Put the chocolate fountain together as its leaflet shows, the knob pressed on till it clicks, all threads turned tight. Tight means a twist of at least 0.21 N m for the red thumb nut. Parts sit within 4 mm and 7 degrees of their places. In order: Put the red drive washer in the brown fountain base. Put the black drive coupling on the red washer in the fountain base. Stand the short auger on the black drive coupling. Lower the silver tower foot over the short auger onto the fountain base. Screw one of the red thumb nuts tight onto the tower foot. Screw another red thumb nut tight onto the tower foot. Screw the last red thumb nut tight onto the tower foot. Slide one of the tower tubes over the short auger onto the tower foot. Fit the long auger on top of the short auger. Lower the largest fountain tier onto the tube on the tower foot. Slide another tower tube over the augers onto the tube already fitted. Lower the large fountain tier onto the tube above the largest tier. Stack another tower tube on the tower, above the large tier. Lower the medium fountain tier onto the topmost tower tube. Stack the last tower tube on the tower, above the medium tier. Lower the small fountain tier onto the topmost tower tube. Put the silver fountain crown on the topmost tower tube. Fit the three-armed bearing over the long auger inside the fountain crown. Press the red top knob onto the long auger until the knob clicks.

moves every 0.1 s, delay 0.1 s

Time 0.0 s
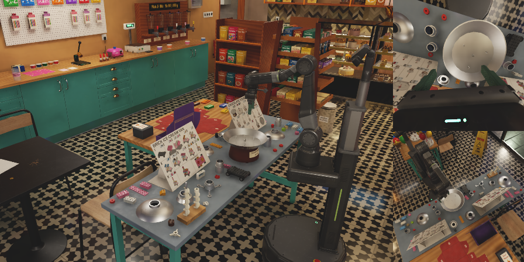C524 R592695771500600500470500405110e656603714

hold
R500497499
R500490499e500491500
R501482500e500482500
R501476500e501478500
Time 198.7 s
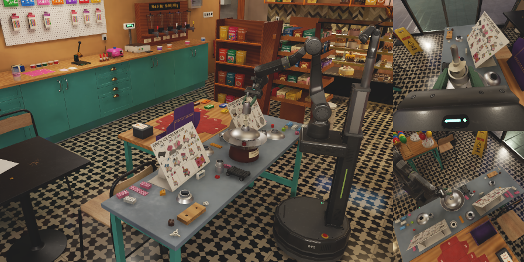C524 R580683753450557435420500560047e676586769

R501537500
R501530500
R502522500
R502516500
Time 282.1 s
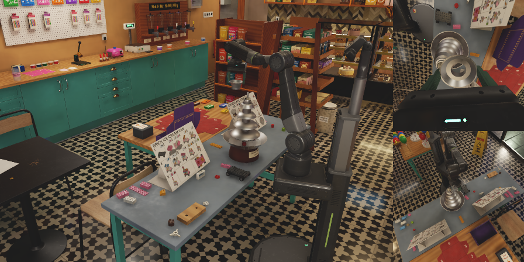C524 R563642755500600500407500537084e611590676

R532492500501500500500
R536496498
R534501496
R525504496
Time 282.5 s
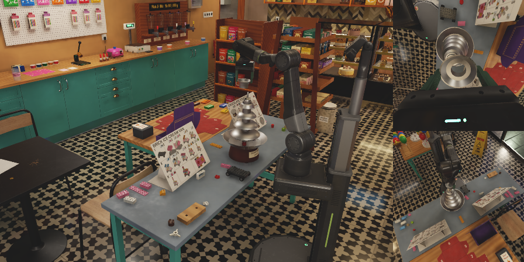C524 R578641755500600501407500537084e619587671

R515503497
R506502498
hold
hold
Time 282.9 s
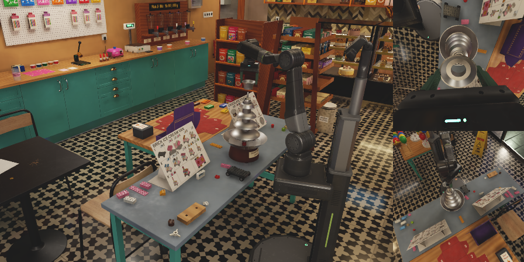C524 R582642754500600501407500537084e621586670

hold
R500503500499500501500
R500510501
R501517500
R501522498
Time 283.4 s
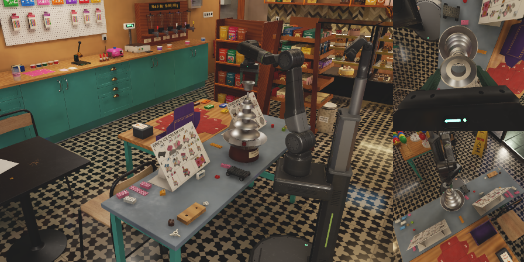C524 R581645755499600500407499537084e620587671

R500522498
R500519499
R500515499
R501513498
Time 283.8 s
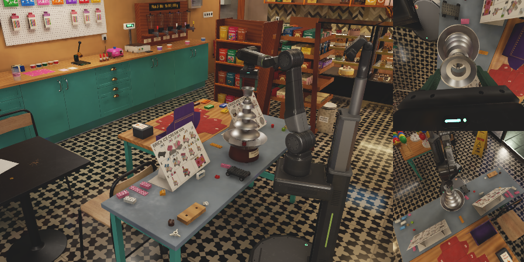C524 R581655755499600500407500537084e620587671

R501512498
R501511498
R500510498
R500508499
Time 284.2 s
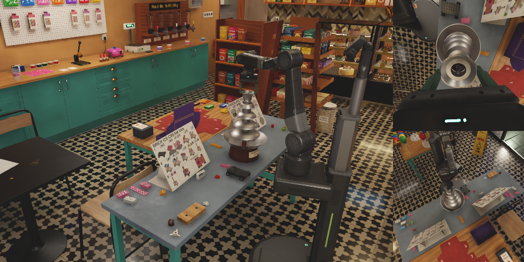C524 R582660755499600500407500537084e620587672

R500504499
hold
hold
R501500498500500500520
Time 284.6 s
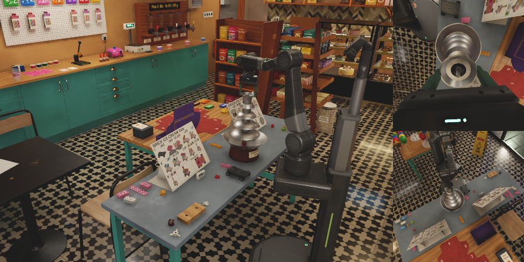C524 R581663755499600500407500537084e619587672

hold
hold
hold
R500499499
hold
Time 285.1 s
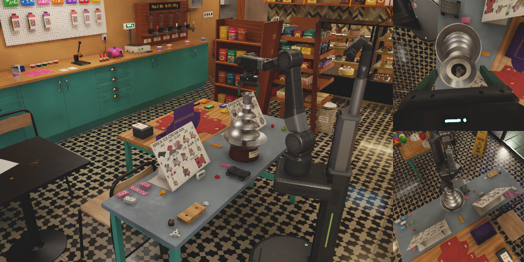C524 R582663755500600500407500537104e619587672

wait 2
R500493499
R500484498500500500460
R498472494500500500460
R493465486500501500460
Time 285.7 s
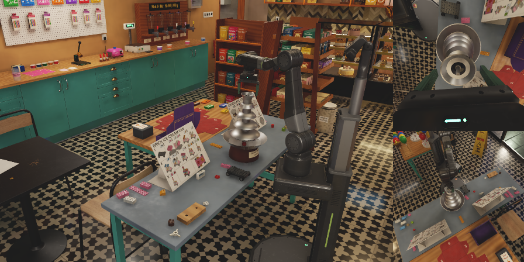C524 R581660755500600500407500537104e620587672

R483476469
R475492453500500500460
R471505445500500500466
R471513445
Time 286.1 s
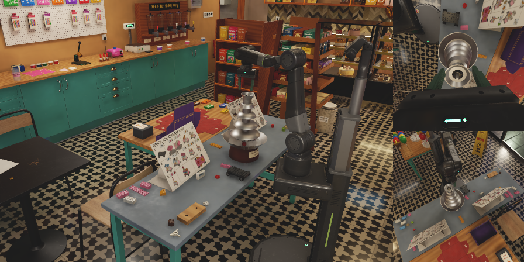C524 R574650743500600500407500538060e622585663

R472518446
R472519447
R472521448
R473523448
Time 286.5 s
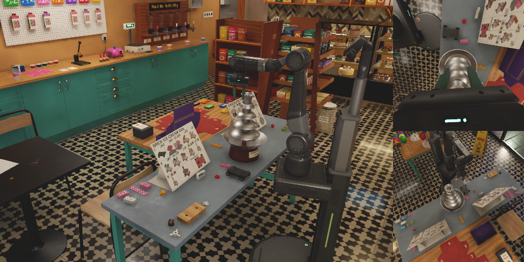C524 R560658716500600500408500538042e625583653

R473523448
R473523448
R472525449
R472526449
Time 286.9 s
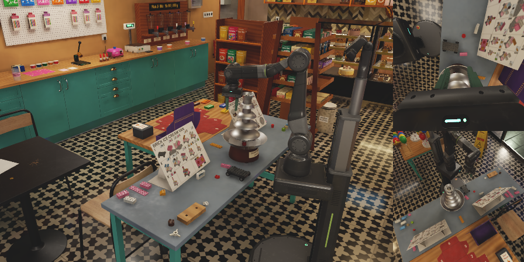C524 R549667697500600500408500538042e625583650

R473526449
R473526450
R474527450
R473528450
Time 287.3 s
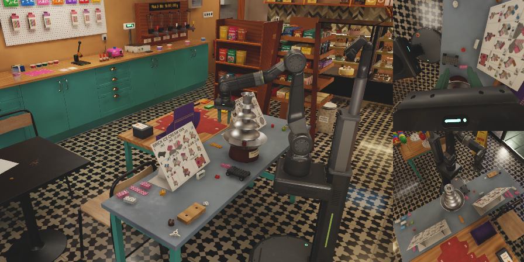C524 R537679674500600500408500538042e617584648

R473528450
R473529451
R474529451
R474529451
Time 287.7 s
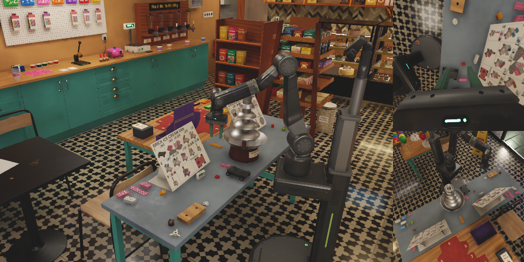C524 R523693650500600500408500538042e601589640

R474530451
R474530451
R474530452
R474531452
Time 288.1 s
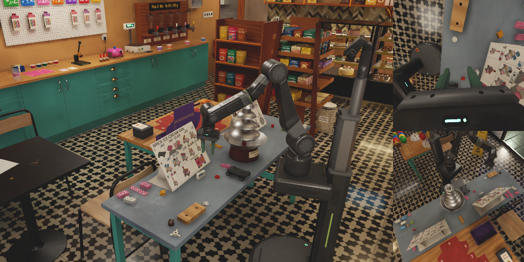C524 R511706628500600500408500538042e586596630

R475531452
R475531453
R475532453
R475533453
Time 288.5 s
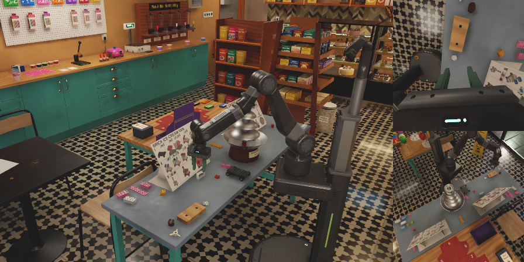C524 R500720607500600500408500538042e573609618

R476533454
R476533455
R476534455500500500500
R476536455
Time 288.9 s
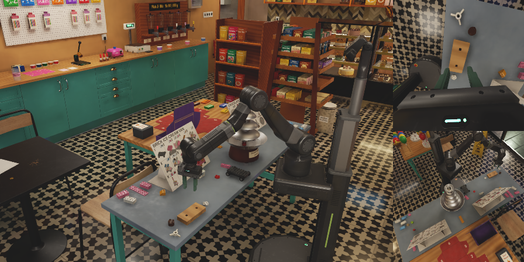C524 R489734586500600500408500538042e561626604

R477537456
R479537458
R481535462
R484531469
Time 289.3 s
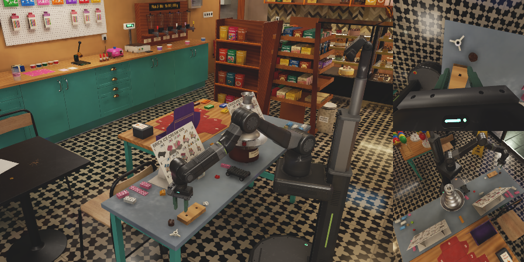C524 R480749569501600501408501538042e555643595

R490522479
R494512489
R497504496
R500501499
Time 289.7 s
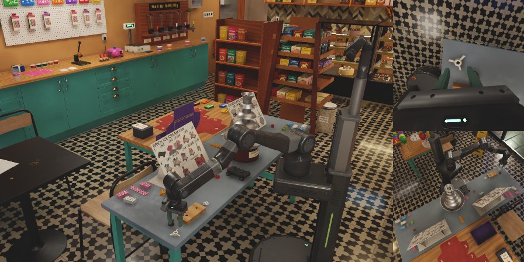C524 R474759559501600501408500538042e551658589

hold
hold
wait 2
R501498502
R501498503
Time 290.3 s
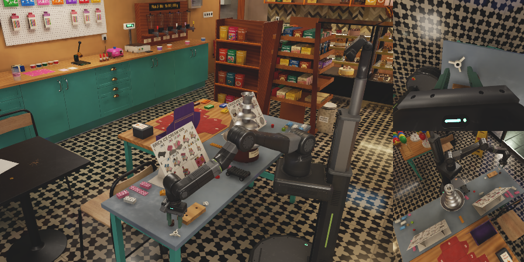C524 R474760558500600500408500538042e551659589

hold
hold
R502504501
R502510500
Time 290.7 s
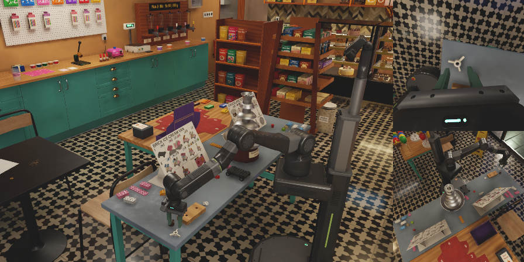C524 R474760559500600500408500538042e551659589

R502518499
R502522499499499501500
R502519500
R502513501
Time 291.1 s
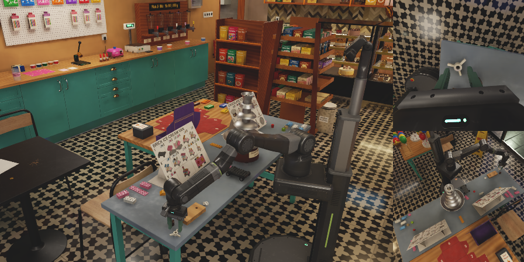C524 R474767559500600500407500538042e550663588

R501505500500500500500
hold
R502500501
hold
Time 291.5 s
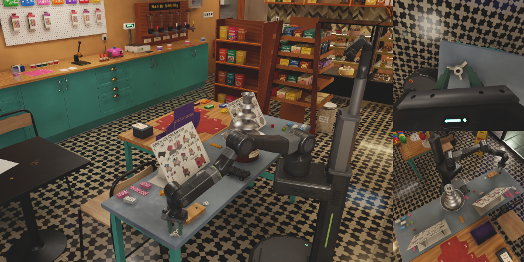C524 R475771558500600500407500537042e550665588

hold
hold
R501499501500500500473
hold
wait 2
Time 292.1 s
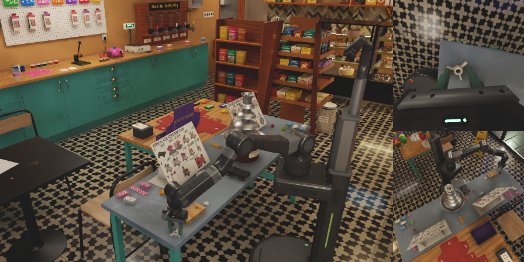C524 R475771559500600499407500537034e550665588

hold
hold
hold
R501499500500500500493
R501499500500500500504
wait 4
R501493501
R502484502
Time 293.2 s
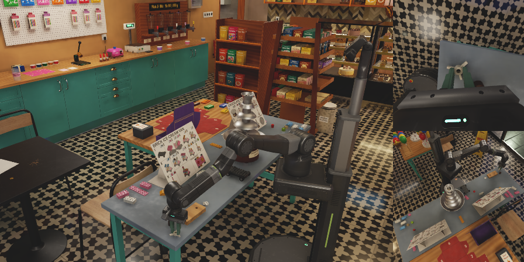C524 R475770559500600500407500537020e550665588

R505471508500503501500
R510461516500506500500
R517455526500508500500
R522454534500510500500
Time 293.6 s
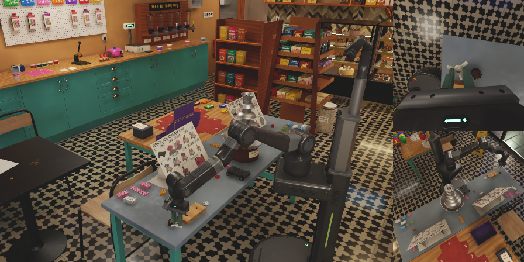C524 R479755565499600499410500545020e554647593

R524455539500510500500
R525458542500508499500
R526460544501507499500
R526461544501507499500
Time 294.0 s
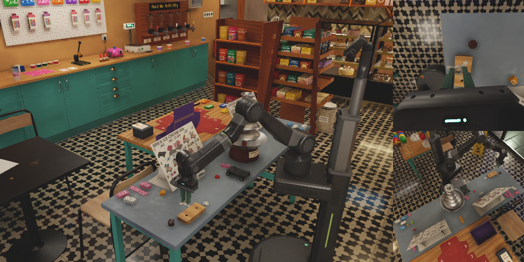C524 R489736583499600499417500556020e563624604

R526462544500507500500
R526463545500506500500
R526463547501506499500
R526464547501505499500
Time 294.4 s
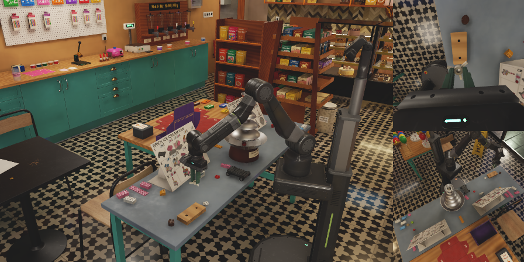C524 R499722600499600499422500563020e572610614

R527465547500505500500
R527466547500505500500
R526466548501505499500
R526467548501504499500
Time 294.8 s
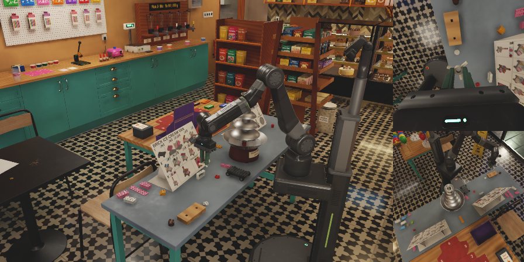C524 R511707621499600499428500569020e586597627

R527467548500504500500
R527468549500505500500
R527469549501505499500
R526469549501504499500
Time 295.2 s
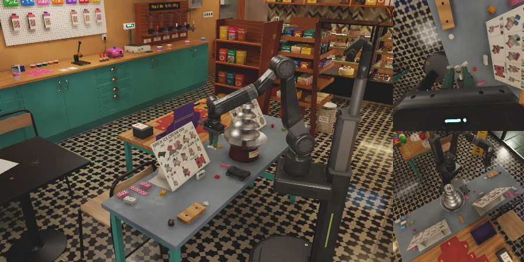C524 R524692644500600499433500575020e605587640

R526469550500504500500
R527470550500504500500
R527471550501505500500
R526471551501505499500
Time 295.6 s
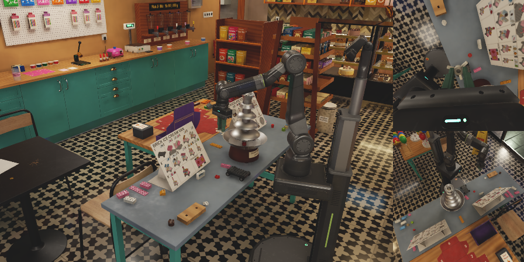C524 R535680663499600499438500578020e616584645

R526472551501504499500
R526473551501504500500
R526473552501505500500
R526474552500506499500
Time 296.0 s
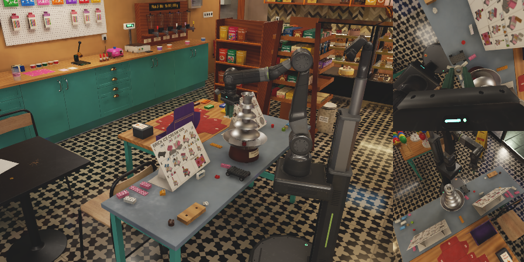C524 R547668685499600499444500583020e627583648

R526475553500506499500
R526475553501506499500
R527477554501506500500
R527479554501506500500
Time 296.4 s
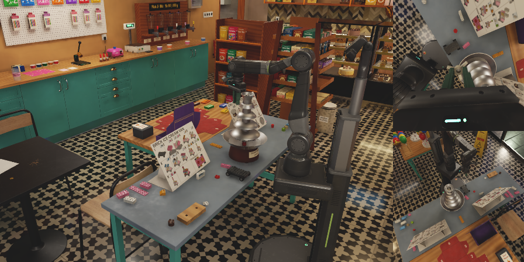C524 R559657708499600499452501587020e629582650

R527480555501507499500
R526482555501509499500
R526485557500510499500
R526489557500511500500
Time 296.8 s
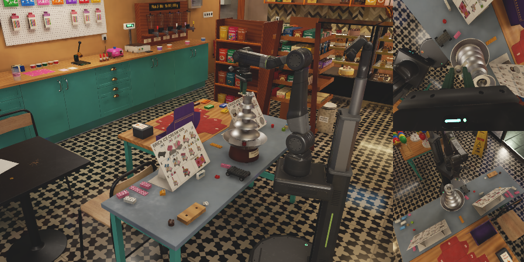C524 R573648735499600499464501593020e625584659

R523497552501513500500
R519503543501514499500
R513505530501511499500
R507504518501507500500
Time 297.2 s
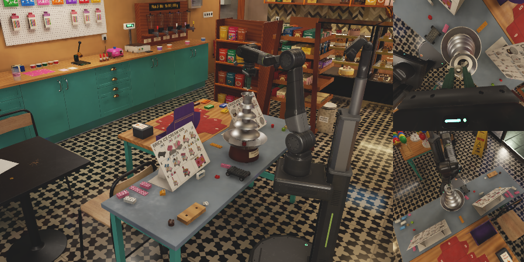C524 R581649753500600499481501598020e621586668

R503501507
hold
hold
R501500499
R501500498
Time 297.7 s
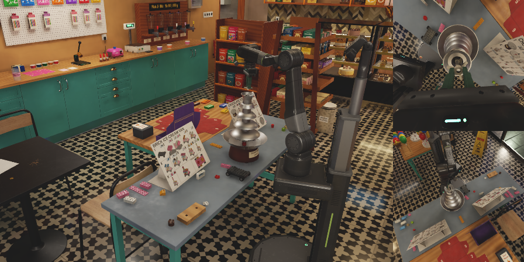C524 R582649756499600500485500599020e620587671

R500503496
R499505495500499500500
R500507496
R500507498500499500500
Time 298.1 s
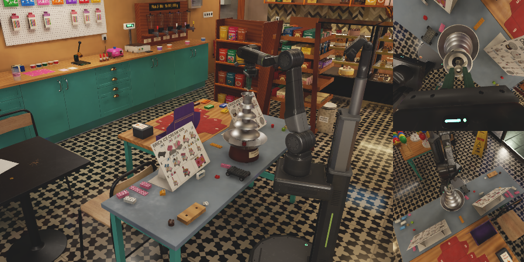C524 R582651755500600500484500599020e620587671

R500504499
hold
hold
hold
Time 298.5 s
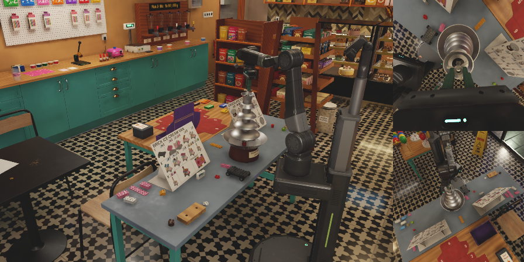C524 R582653755500600500484500599020e620587671

hold
hold
R500500496
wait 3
R501501500
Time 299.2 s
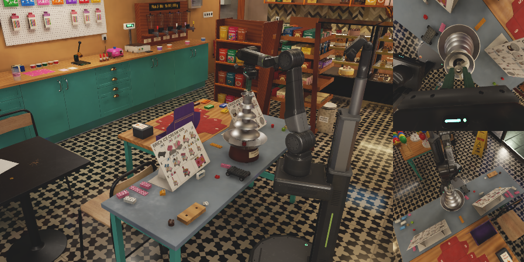C524 R582653754500600500484500599020e620586671

R501504500
R500505500
R500505499
R500503499
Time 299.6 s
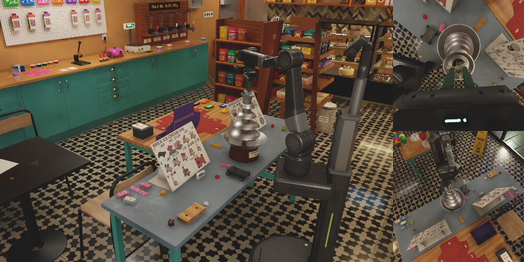C524 R582655755500600500484500599020e620587671

hold
hold
R501505498
R501510498
R500512499
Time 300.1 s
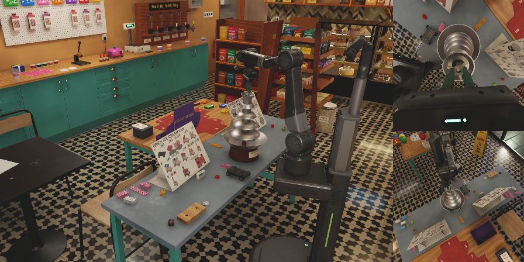C524 R582657755500600500484500599020e620587671

R500510499
R501506499
hold
hold
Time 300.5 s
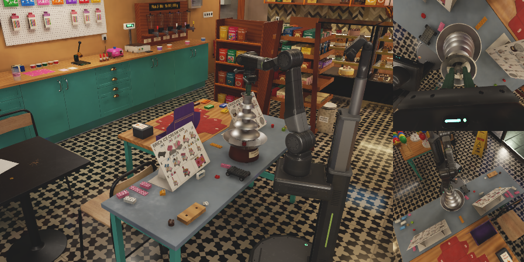C524 R582661755500600500484500599020e620587672

R500500498500500500518
hold
hold
hold
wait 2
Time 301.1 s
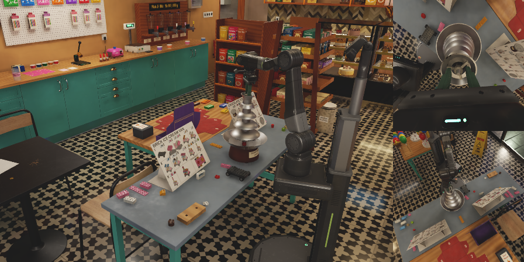C524 R582661755499600500484500599038e620587672

hold
hold
R500493499
R501485500500500500508
R504475505
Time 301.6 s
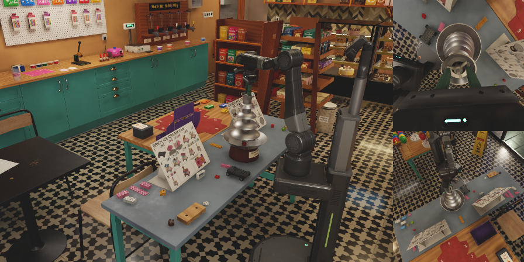C524 R582659755500600499484500599038e620587672

R509468513501501500500
R518475529501502500500
R525488543500502500500
R525507549
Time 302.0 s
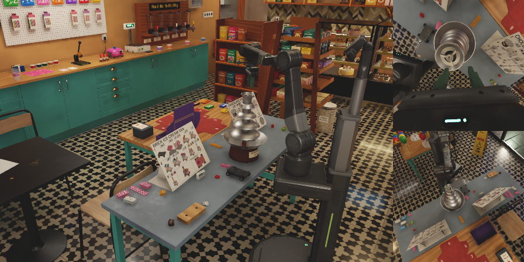C524 R589648767499600500486500599046e619589680

R522524546500501499500
R516539537
R510549527
R504555516
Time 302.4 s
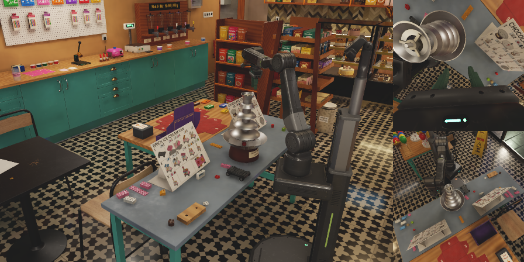C524 R596664785500600499486501599046e617596695

R501557509501500500500
R498552504
R498544501
R498530499
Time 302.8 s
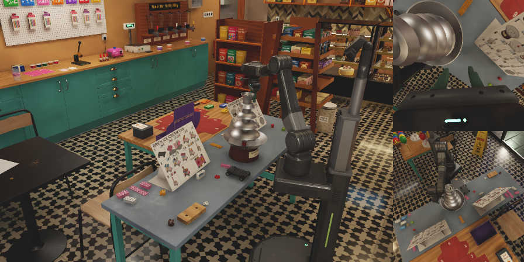C524 R596687788500600500486500599046e615601701

R499517499
R500507499
hold
hold
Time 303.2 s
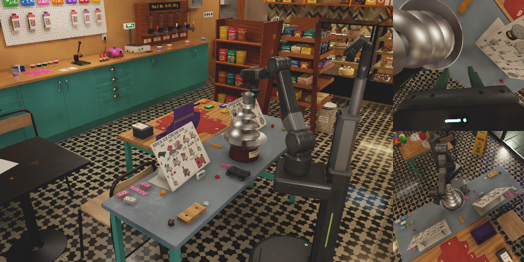C524 R596692788500600500486500599046e614602702

hold
B499497500
B496490500
B492479500
B489469500
